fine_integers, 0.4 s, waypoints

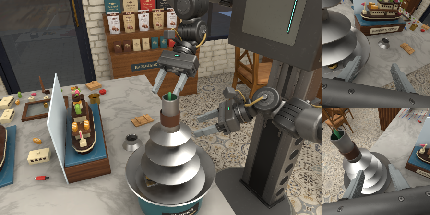R 542 21 304, 69 38 -61, 48 -88 0, 55. L 443 65 175, 62 -59 -51, -69 -73 1, 69. Base. Camera 833 530 615, -41 -75 -53, -87 49 -2
54193,2115,30395,-25537,-6554,-12560,5470,44269,6520,17462,22743,-8998,12966,6851,0,0,0

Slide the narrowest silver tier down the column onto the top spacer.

54177,-14013,24641,-26689,-6029,-11425,5470,50655,-7453,13788,24208,-7615,13047,6851,-3,0,-1
